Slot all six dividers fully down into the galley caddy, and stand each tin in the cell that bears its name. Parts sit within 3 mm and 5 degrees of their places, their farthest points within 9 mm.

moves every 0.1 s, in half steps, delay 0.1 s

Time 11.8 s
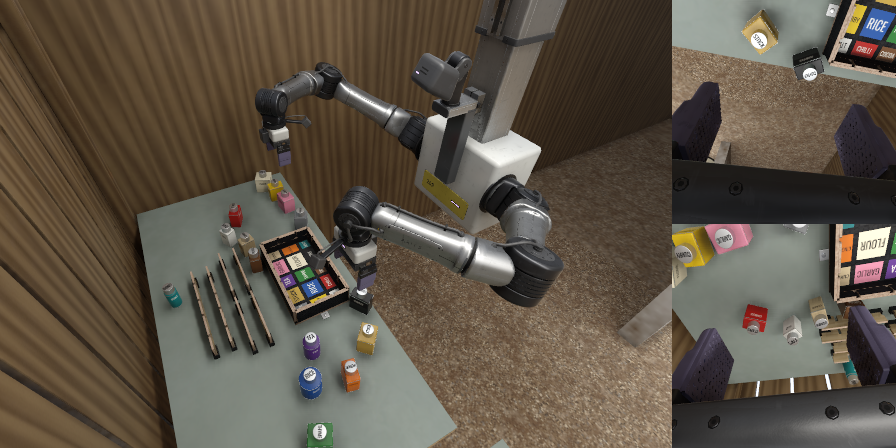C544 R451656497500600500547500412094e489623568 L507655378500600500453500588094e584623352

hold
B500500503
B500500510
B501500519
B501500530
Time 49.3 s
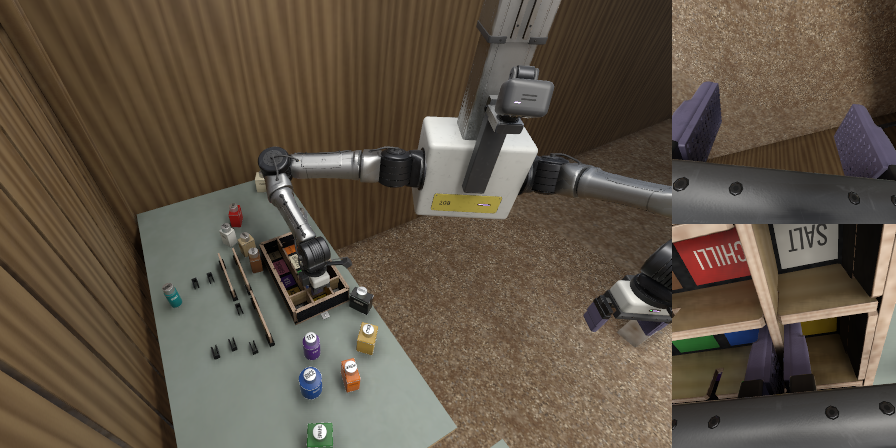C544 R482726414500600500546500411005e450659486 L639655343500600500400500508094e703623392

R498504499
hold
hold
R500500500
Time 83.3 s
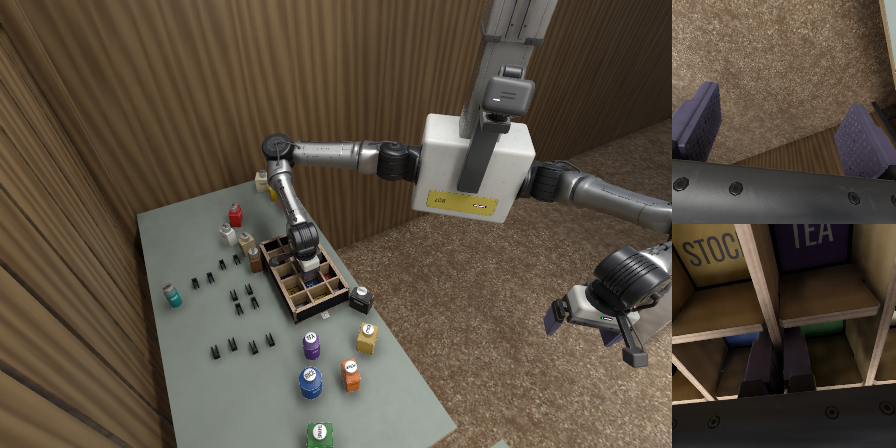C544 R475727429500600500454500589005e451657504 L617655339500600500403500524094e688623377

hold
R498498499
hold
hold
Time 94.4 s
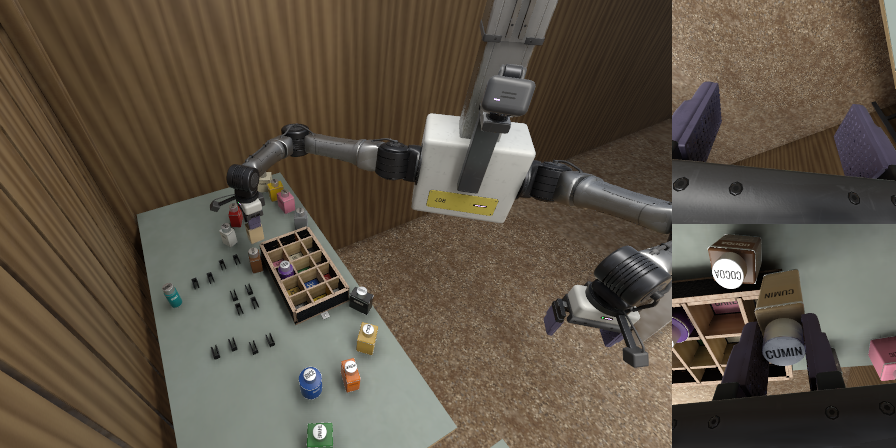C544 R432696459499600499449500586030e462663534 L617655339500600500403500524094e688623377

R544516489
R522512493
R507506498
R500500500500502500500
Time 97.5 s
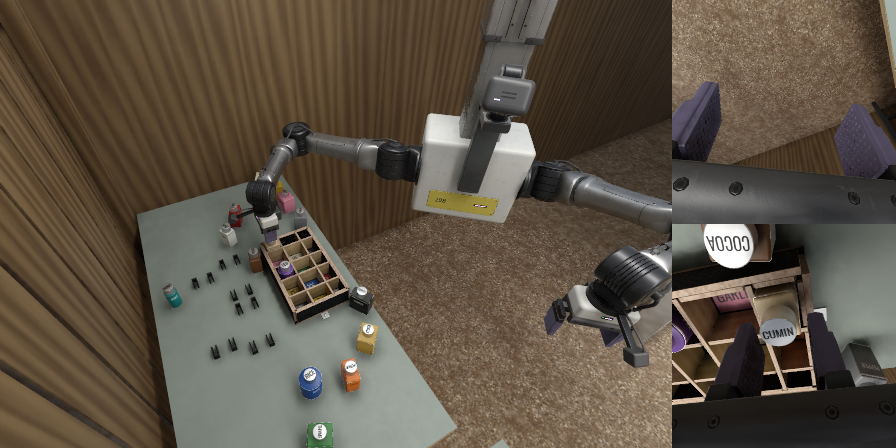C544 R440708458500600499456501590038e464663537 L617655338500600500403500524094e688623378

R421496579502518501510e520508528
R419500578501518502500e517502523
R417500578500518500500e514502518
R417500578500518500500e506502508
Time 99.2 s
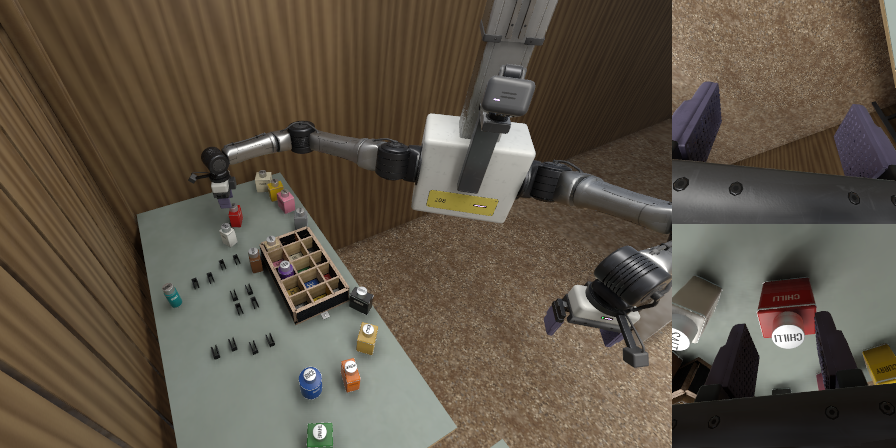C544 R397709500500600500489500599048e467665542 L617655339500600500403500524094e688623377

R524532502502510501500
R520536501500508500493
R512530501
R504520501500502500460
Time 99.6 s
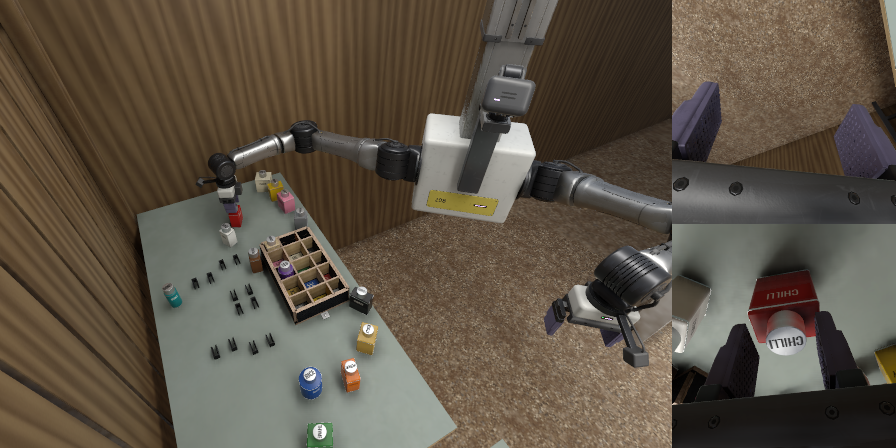C544 R402715501500600500495500600048e470666545 L617655339500600500403500524094e688623377

R500512500500502500460
R500506500500500500460
R500502500500500500462
hold
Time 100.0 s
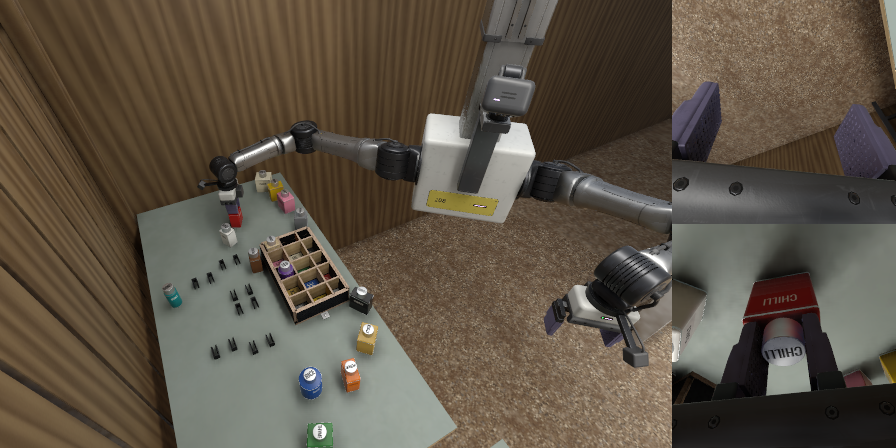C544 R402718501500600500496500600030e470667545 L617655339500600500403500524094e688623377

hold
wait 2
R500472500500498500500e503500503
R502442501500496500500e499492502
R503412497500494500500e499484502
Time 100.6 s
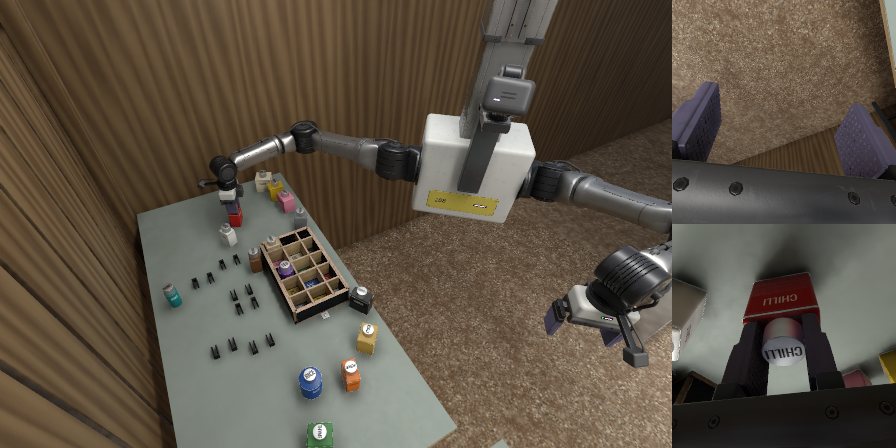C544 R402716501500600500495500600030e470667545 L617655339500600500403500524094e688623377

R508398494500492500500e496480499
R527402476500490500500e501472504
R551422457500490500500e505454512
R572450440500490500500e509454515
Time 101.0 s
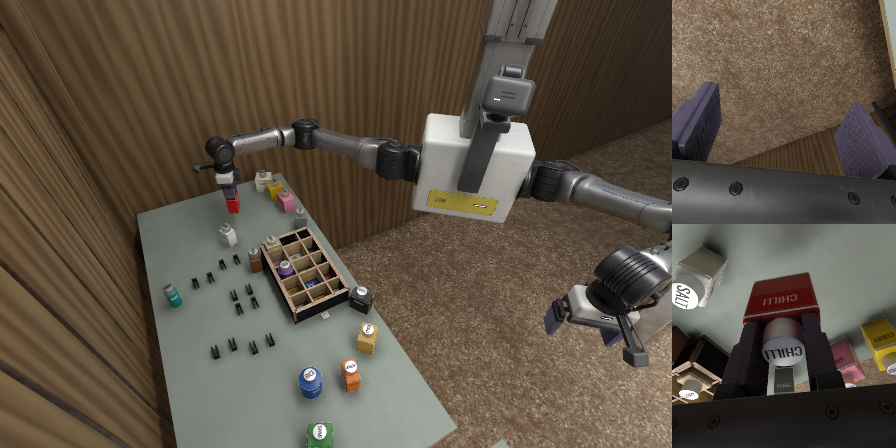C544 R403698500499600500491500600030e470662546 L617655339500600500403500524094e688622377

R582472433501490498500
R587490428501488498500
R590498426499488498500
R590500426498490499500
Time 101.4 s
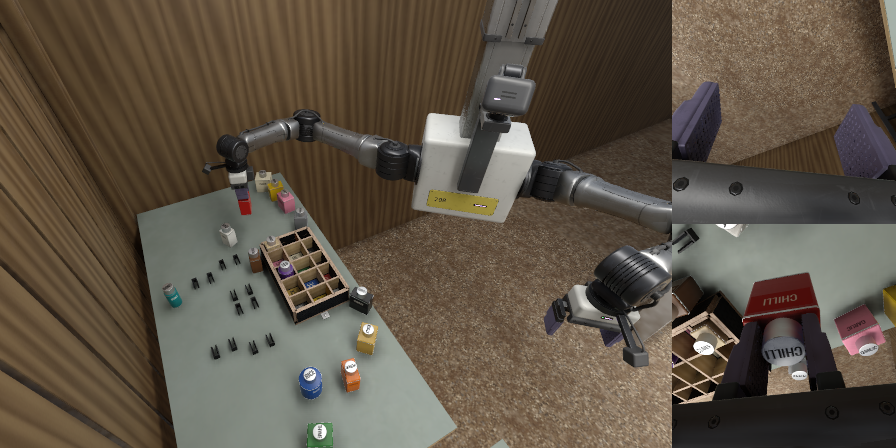C544 R420689485499600501482499598030e471656548 L617655339500600500403500524094e688622377

R589502428498490499500e488504484
R590502426500490500500e482506475
R590502426501490498500e476504467
R588500426499490498500e473498462
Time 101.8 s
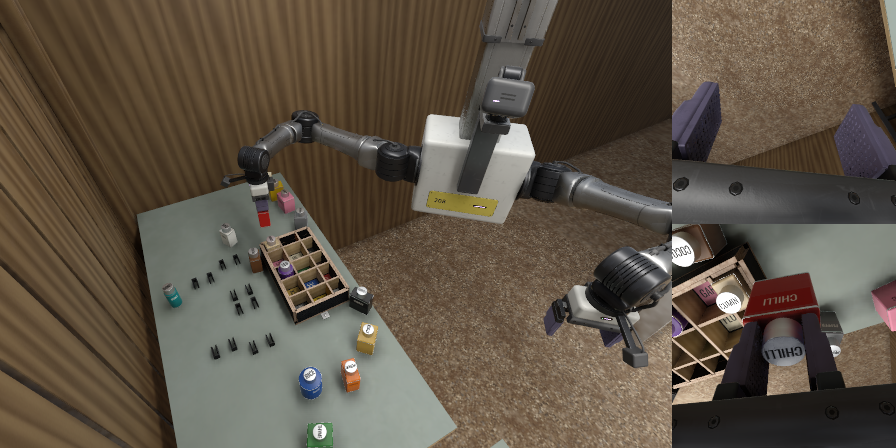C544 R437689473499600500476500597030e469657545 L617656339500600500403500524094e687623378

R588502426499490498500e469498454
R590500426500490500500e465496445
R590500426500490500500e462496432
R590500426499488498500
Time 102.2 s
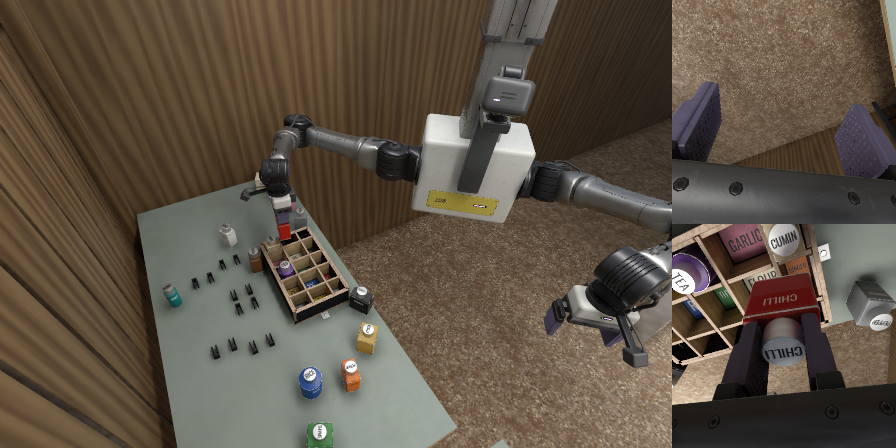C544 R455689457499600500469500595030e463656536 L617655339500600500403500524094e687623377

R589502428499488498500
R587504430500490500500
R587510430500490500500
R582522433501490498500
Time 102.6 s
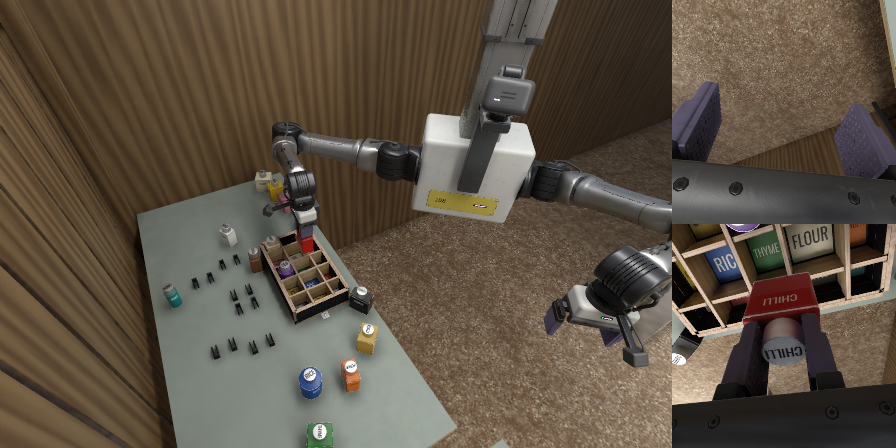C544 R476689441499600500460499592030e455654519 L617655339500600500403500524094e687623377

R572536440501490498500
R547544463498492499500
R524542481
R507526496
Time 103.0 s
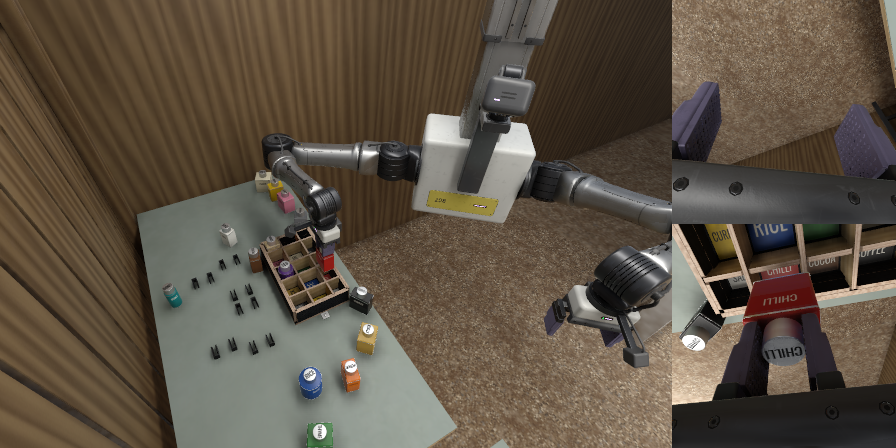C544 R490696429499600500454500589030e451654500 L617655338500600500403500524094e687623377

hold
hold
hold
R498508499502498501500
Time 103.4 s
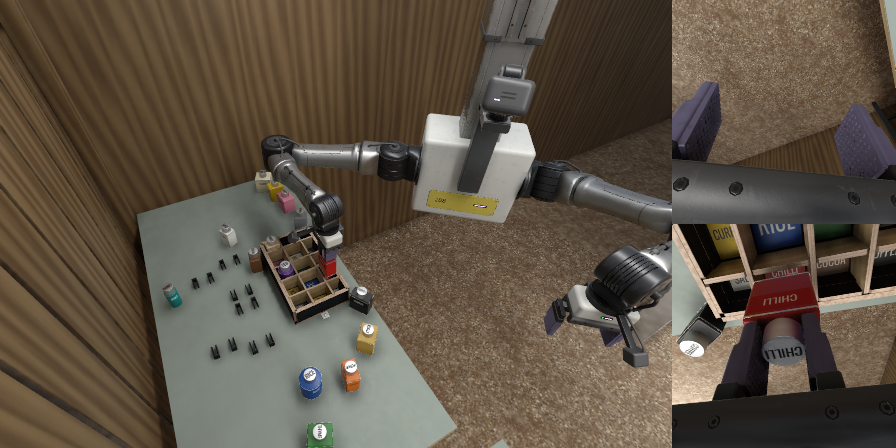C544 R492699428500600499454500589030e450655499 L617655339500600500403500524094e688623377

R498518499
R498526499
R498530499
R498536499
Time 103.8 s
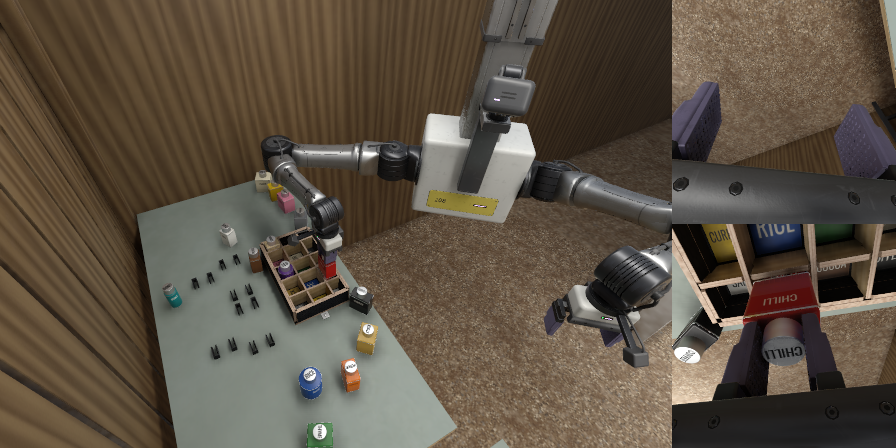C544 R491702428499600500453499588030e450655498 L617655339500600500403500524094e688623377

R500540500
R500540500
R500538500
R500530500
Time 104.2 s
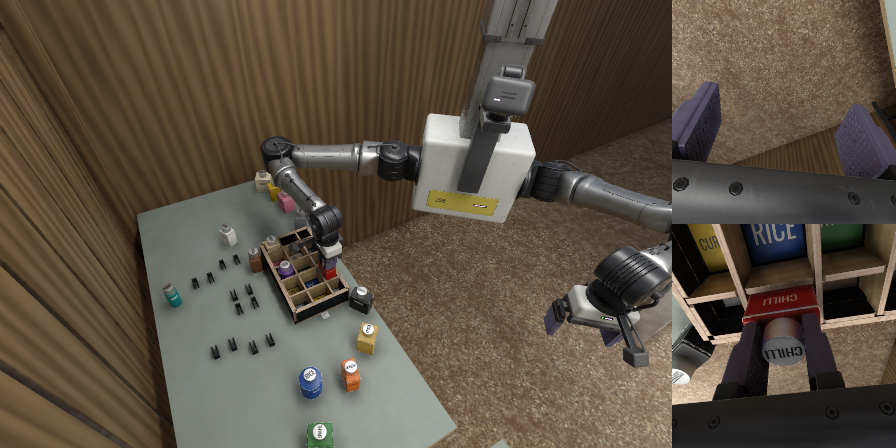C544 R491710428499600500453499588030e450657498 L617655339500600500403500524094e688623377

R500518500500500500510
R498508499500500500508
hold
R500502500
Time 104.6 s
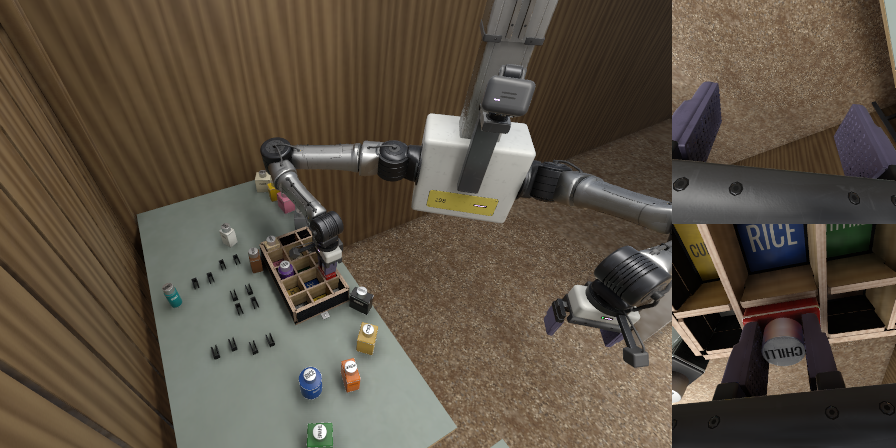C544 R491715428499600500453499588030e450657498 L617655339500600500403500524094e688623377

hold
hold
hold
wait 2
R501472498500504500500
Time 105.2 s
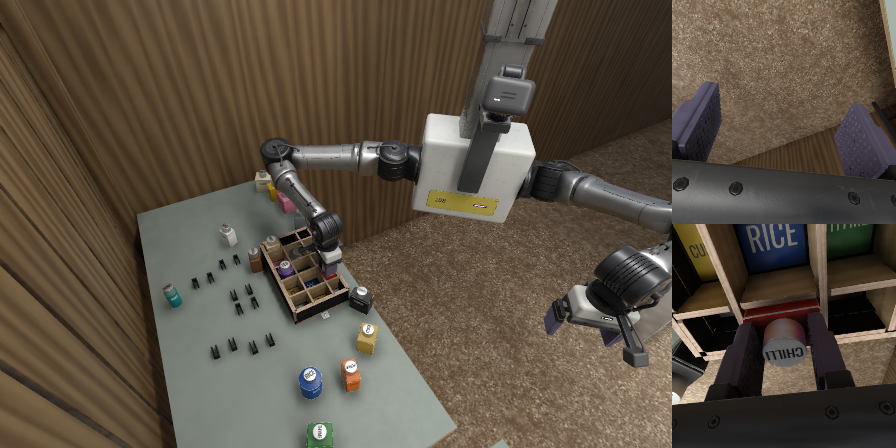C544 R491716428499600500453499588038e450658498 L617655339500600500403500524094e688623377

R504446493500510500500
R516446463500522500500
R531466430500532500500e496496412 Le500500500
R541482407500538500500
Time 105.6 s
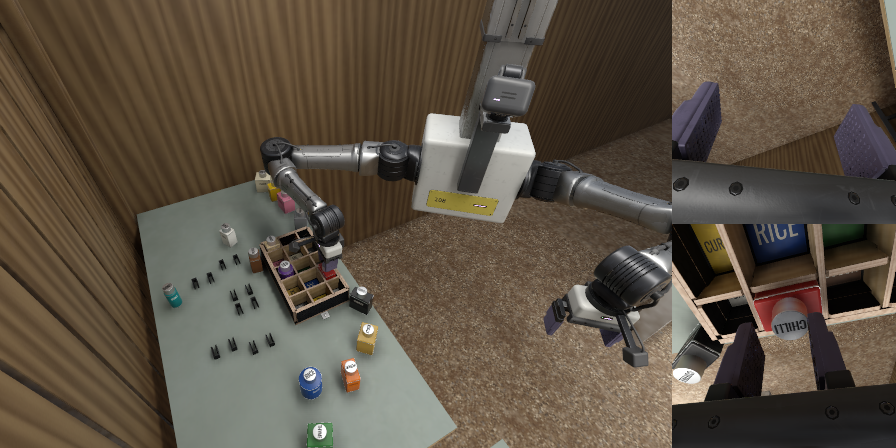C544 R492707425500600500460500592038e450657494 L617655339500600500403500524094e688623377

R544492402500540500510
R546498405500540500500
R545500406500538500500
R544498404498538499500
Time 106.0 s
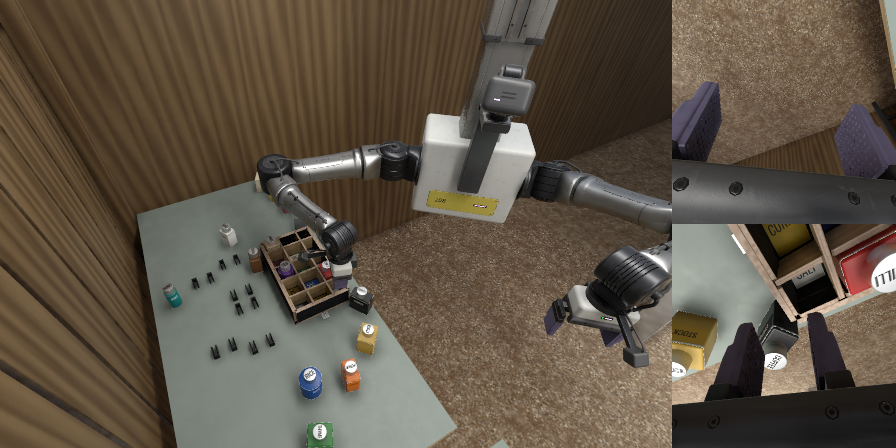C544 R501705405500600501488499599038e452657470 L617655339500600500403500524094e687623377

R544498404498538499500e535498400
R544498404498538499500
R543502408500538500500
R533514430500532500500
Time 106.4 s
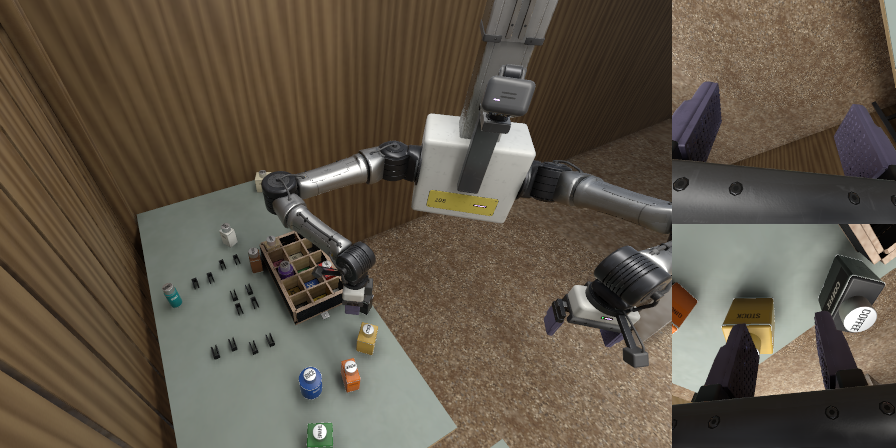C544 R511705385500600500516500599048e459657448 L617655339500600500403500524094e687623377

R519526458498522499500
R507522483498512501500
hold
hold
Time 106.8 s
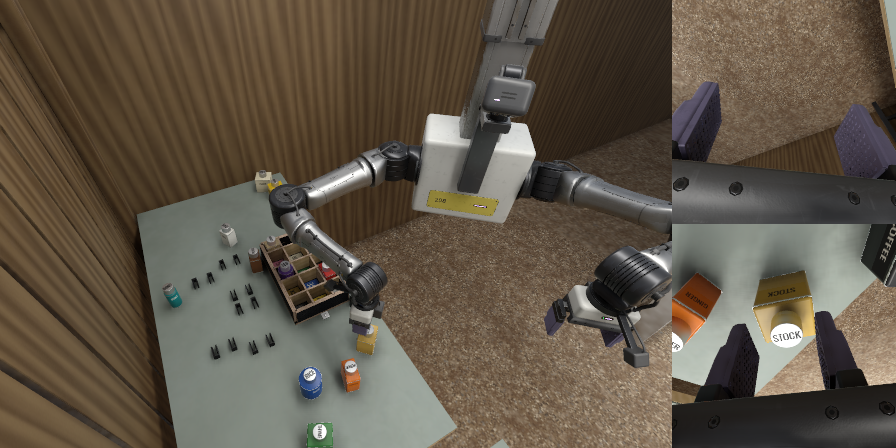C544 R516708375500600500532500595048e464660438 L617655338500600500403500524094e687623377

hold
R509510496501496498500
R519522492501494498500
R523532492500494500500
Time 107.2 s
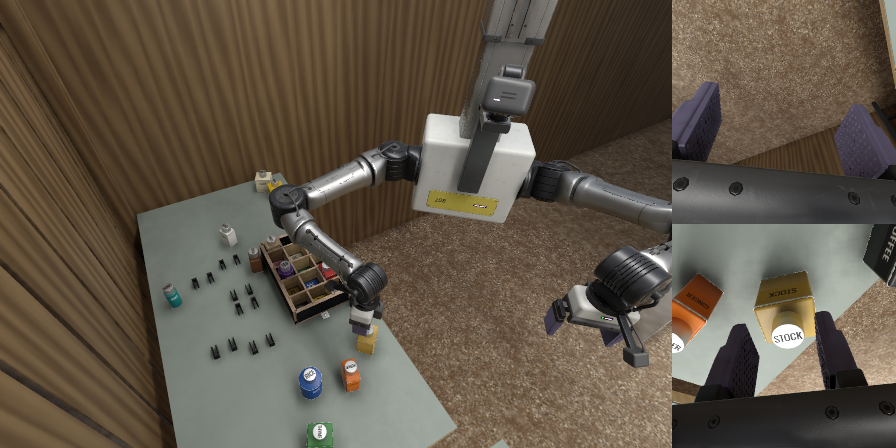C544 R516709374500600500532500595048e465660438 L617655339500600500403500524094e688623377

R519534492500496500493
R511530497
R504522499500498500460
R500512500500500500460
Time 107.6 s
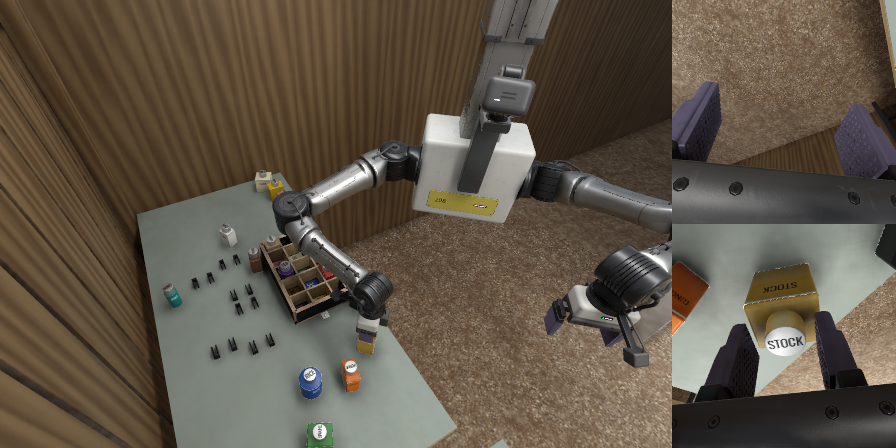C544 R520716373500600500529500596048e467663435 L617655339500600500403500524094e688623377

R498506499500500500460
R498502499500500500460
R500502500500500500467
hold
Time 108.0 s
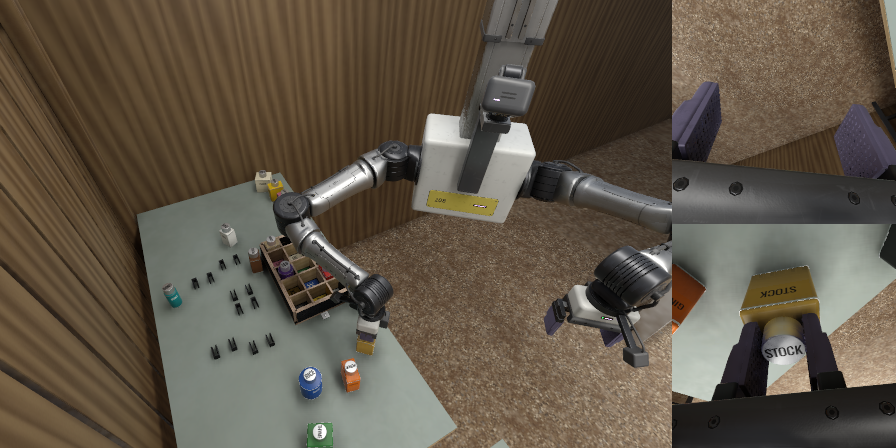C544 R520717373500600500529500596030e467664435 L617655339500600500403500524094e688623377

hold
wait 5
R498474501500496500500
R493446504500490500500e492470508
R475424518500480500500e478458527
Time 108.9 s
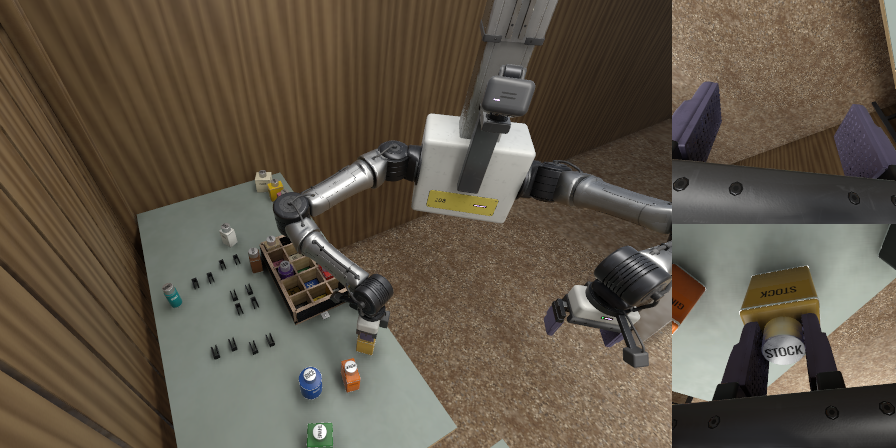C544 R520716373500600500528500596030e467664435 L617655339500600500403500524094e688623377

R452422533500472500500e466460549
R433438551500468500500e459470568
R420460562500468500500
R415480564500468500500
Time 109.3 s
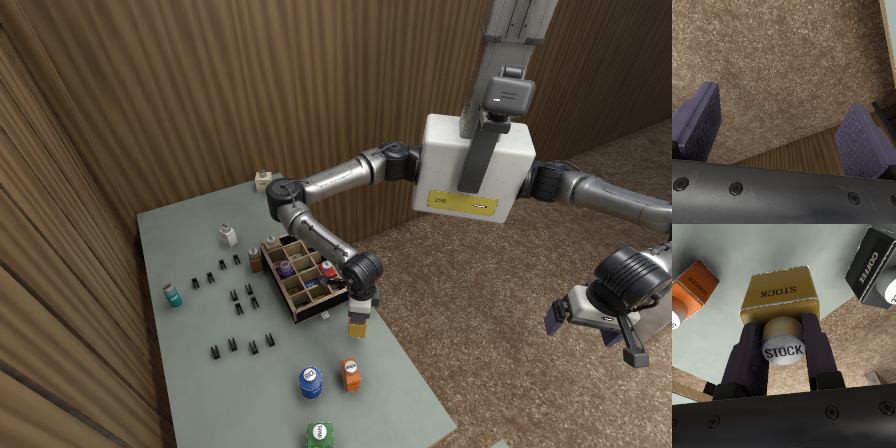C544 R511701379500600500510500599030e461656444 L617655339500600500403500524094e688623377

R412490566502468501500
R412494566502468501500
R412494566500468500500
R410494565500468500500
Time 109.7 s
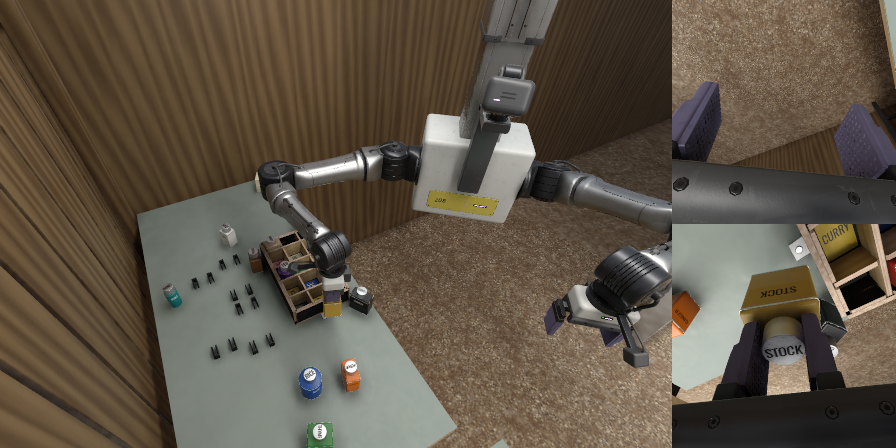C544 R493698393500600500487500599030e453655464 L617655339500600500403500524094e688623377

R410494565500468500500
R415498564500470500500
R420502560500472500500
R438508546501478502500
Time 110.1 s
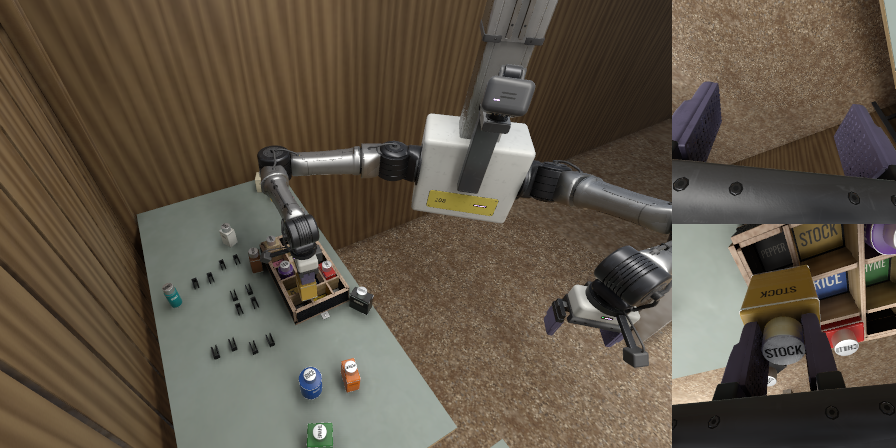C544 R474697407501600500464500593030e450655485 L617655339500600500403500524094e688623377

R459510531501486502500
R480508513500492500500
hold
hold
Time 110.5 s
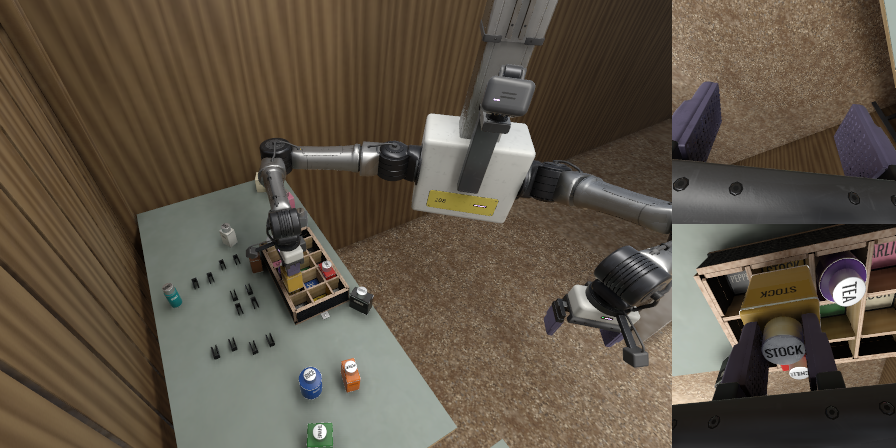C544 R465699414500600500454500589030e450655494 L617655339500600500403500524094e688623377

hold
hold
R502508499
R504518499499502502500
R504528501
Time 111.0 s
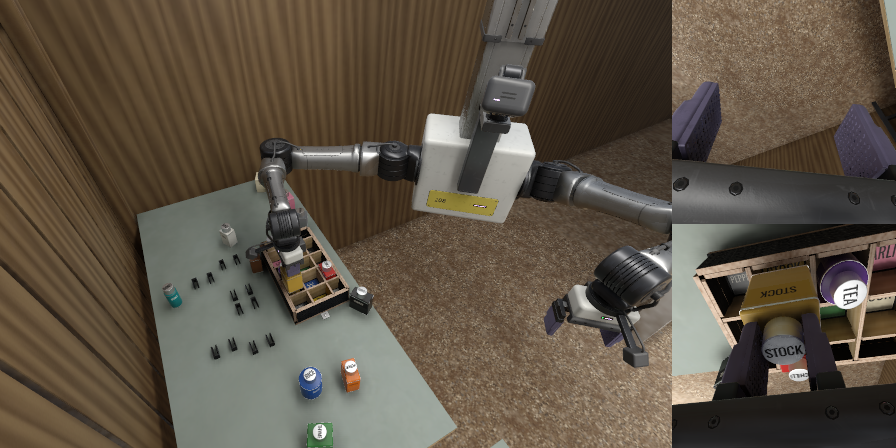C544 R465700414500600500454500589030e450655494 L617655339500600500403500524094e688623377

R502532501
R500536500
R500538500
R500540500
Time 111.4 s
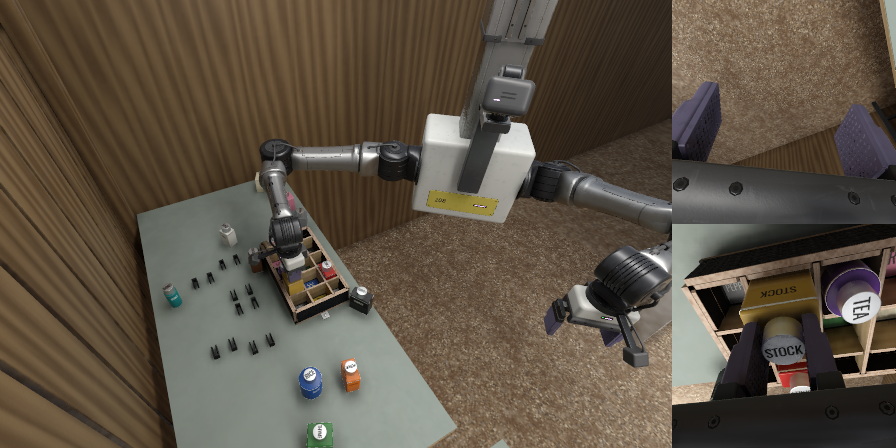C544 R465707414499600500454500589030e450656494 L617655339500600500403500524094e688623377

R500540500
R500530500
R500518500500500500510
R498508499500500500508
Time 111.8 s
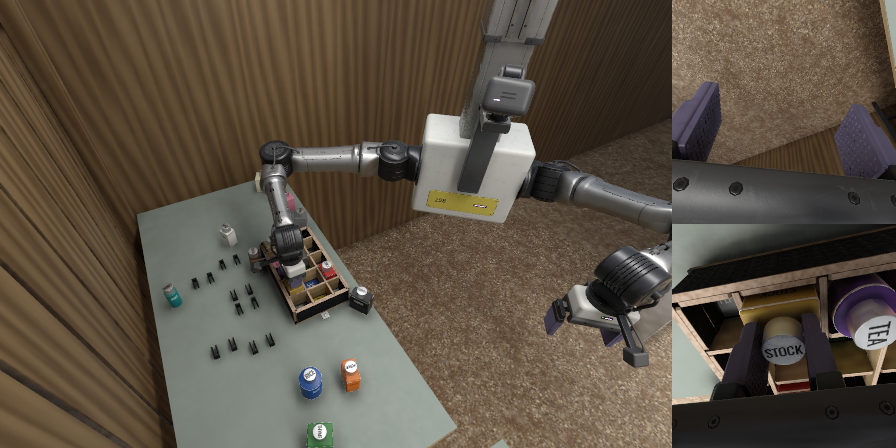C544 R465715414500600500454500589030e450658494 L617655339500600500403500524094e688623377

R498504499
hold
hold
hold
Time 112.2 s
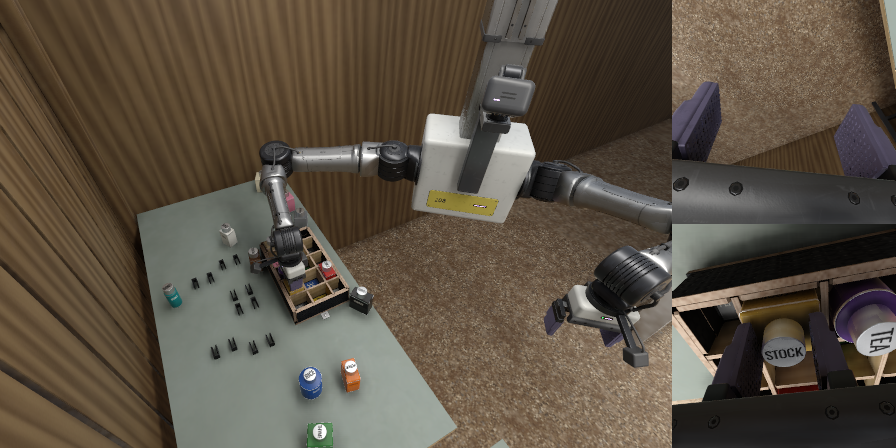C544 R465715414500600500454500589038e450658493 L617655339500600500403500524094e688623377

hold
hold
R500472500
R502446492
R507446456e497490458
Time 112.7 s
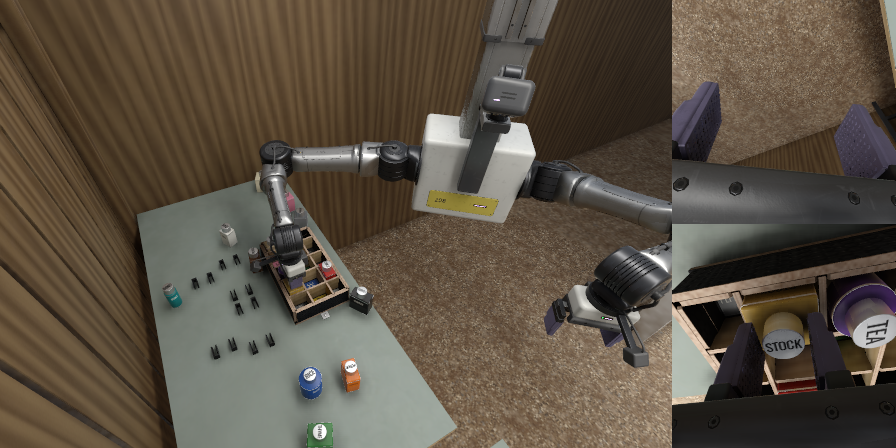C544 R465712414500600500454500589038e450658494 L617655339500600500403500524094e688623377

R514466417e498490415
R518482391e506496392
R517492387500500500510
R519498389
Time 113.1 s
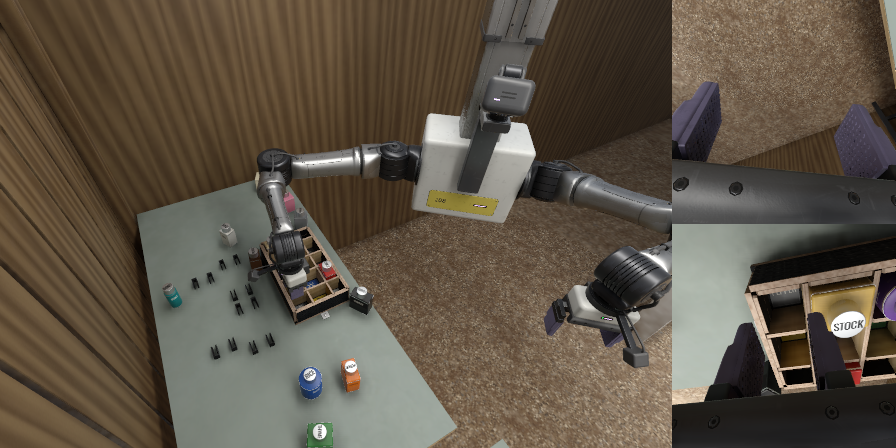C544 R468705397500600500454499589038e450656479 L617655338500600500403500524094e688623377

R519500387
R517500387
R517500387e540500395
R517498387e548498395
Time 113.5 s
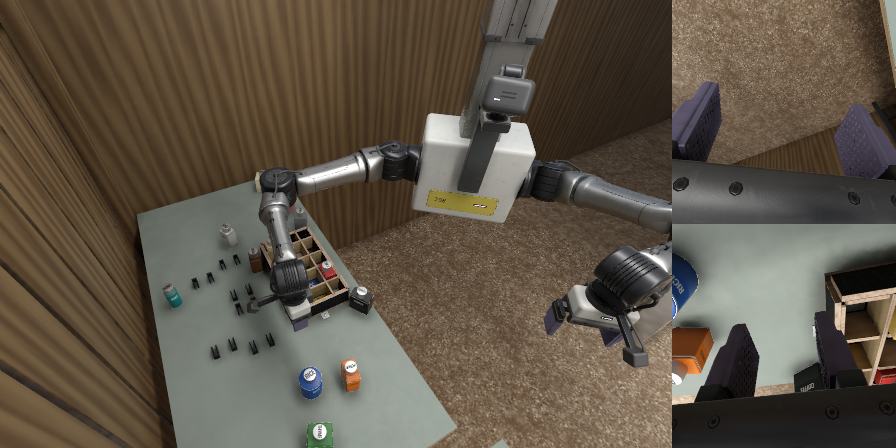C544 R472705373500600501454499589048e456657456 L617655339500600500403500524094e688622377

R517498387e557496393
R519500387e567500396
R518502393e574502402
R513516421e562506423
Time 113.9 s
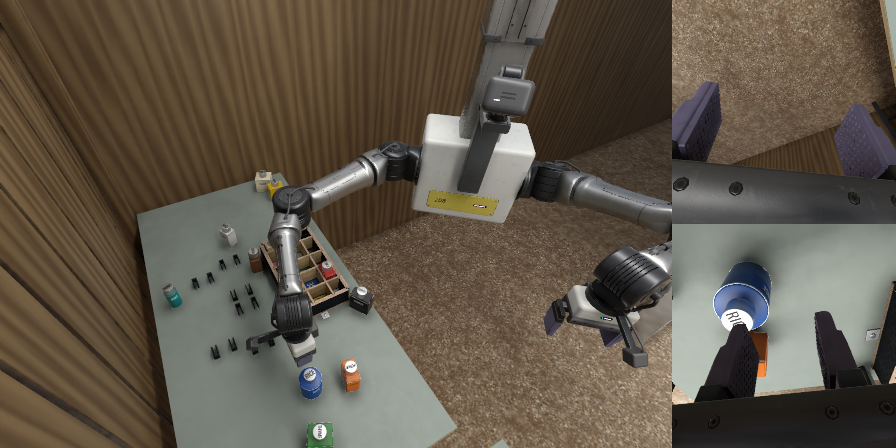C544 R476704350500600501454499589048e468657433 L617655339500600500403500524094e687623377

R506528452
R501524482
hold
R499502498
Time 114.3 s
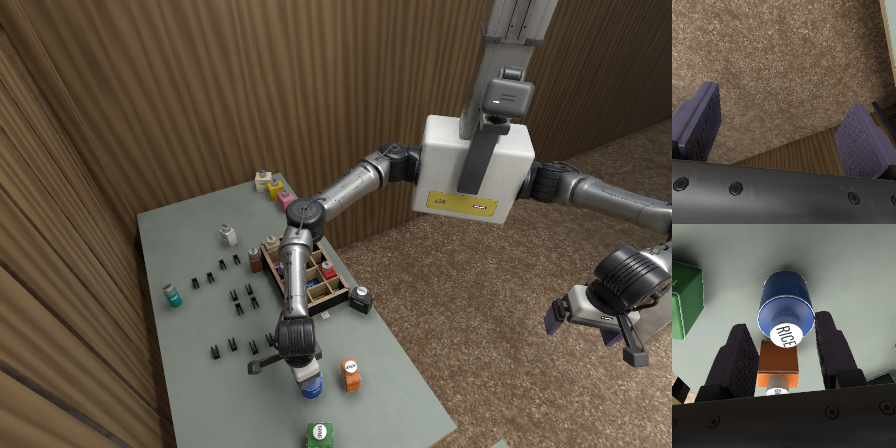C544 R477708341500600501454499589048e477658422 L617655339500600500403500524094e687623378

hold
hold
R509510504
R516522508
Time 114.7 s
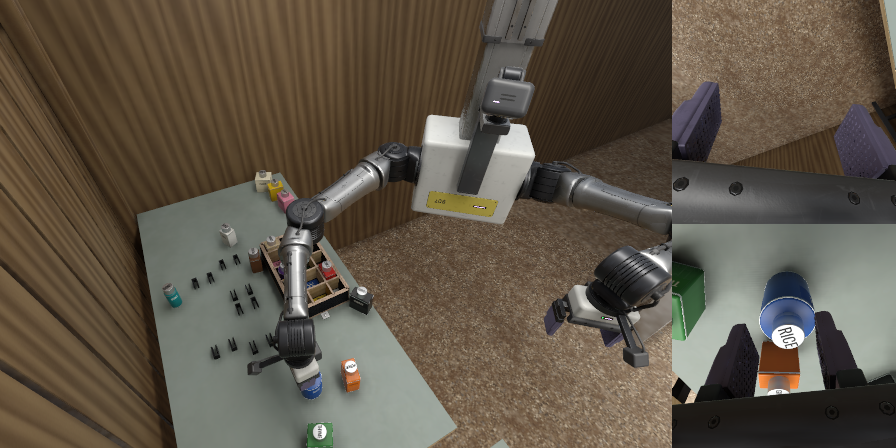C544 R477708340500600500454500589048e478659422 L617655339500600500403500524094e687623378

R520532509499498498500
R516534508499498498493
R511530505500500500500
R504522501500500500460
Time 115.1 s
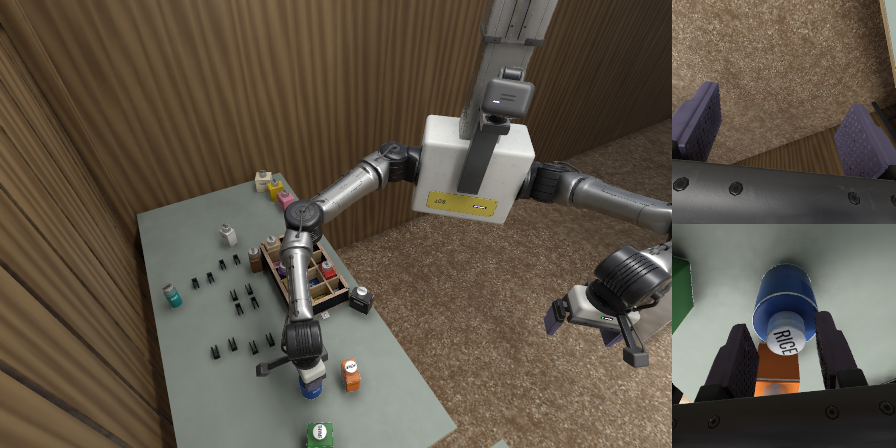C544 R481714342501600500453501588048e476662423 L617655339500600500403500524094e687623378

R502512499500500500460
R500506500500500500460
R499502502500500500467
R499502502
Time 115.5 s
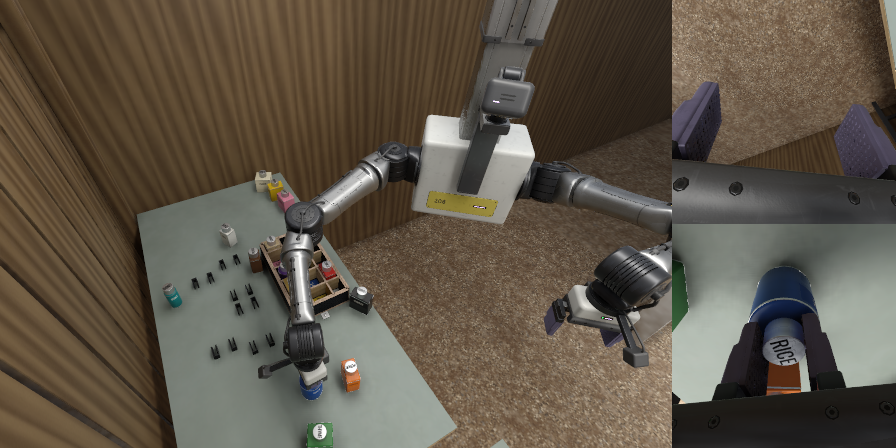C544 R482717342500600500453500589030e476663423 L617655339500600500403500524094e687623378

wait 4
R499476504
R499450512
R499430537
R497430565e447462560
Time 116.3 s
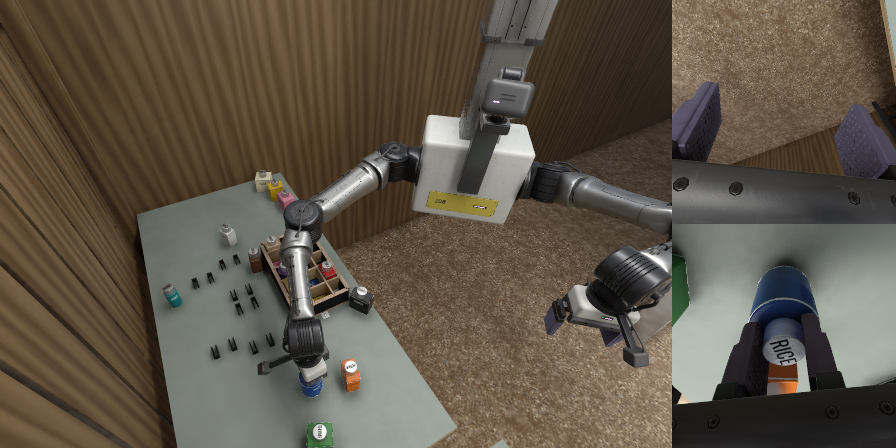C544 R482713343500600500454500589030e475661425 L617655339500600500403500524094e687623378

R495444590
R495460604
R496474609
R496480609
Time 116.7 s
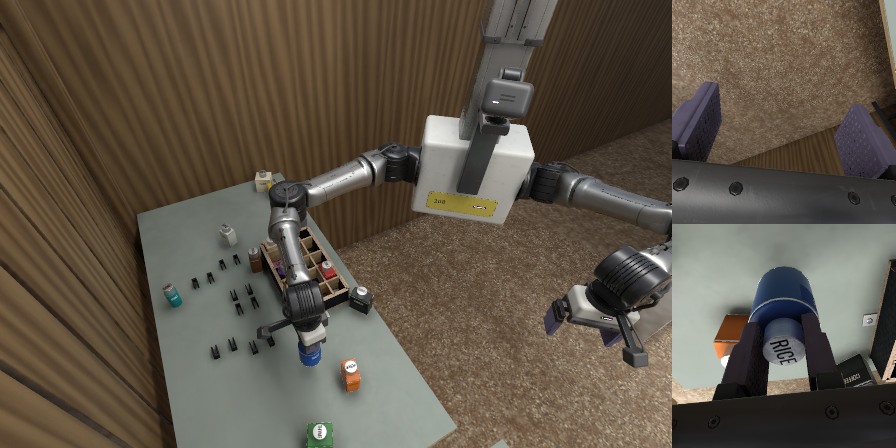C544 R481701360500600499454501589030e463655440 L617655339500600500403500524094e687623378

R496482609
R496484611e466488599
R496484611
R496484609
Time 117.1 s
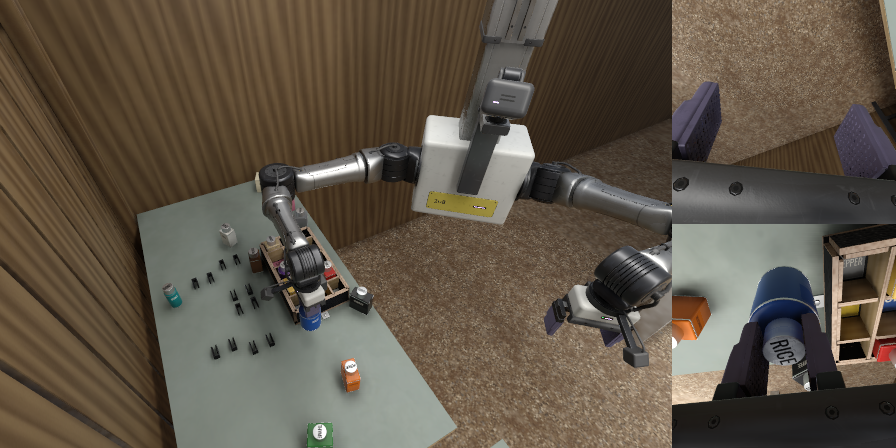C544 R480697383500600499453501589030e454654461 L617655339500600500403500524094e687623378

R498484609
R496488609
R495498606
R497508598
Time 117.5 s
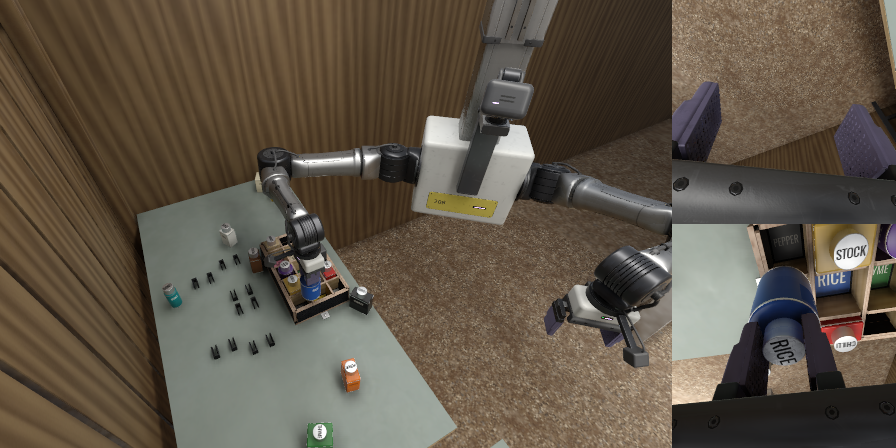C544 R479694406500600499454501589030e450654482 L617655339500600500403500524094e687624378

R498522570
R500528539
R498520514
hold
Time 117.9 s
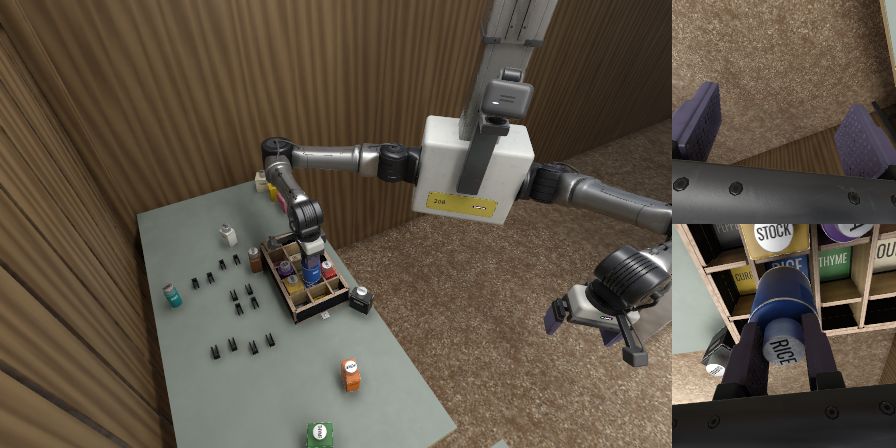C544 R479698421500600500454501589030e450656497 L617655339500600500403500524094e687624378

hold
hold
R500508500501500498500
R500518500501500496500
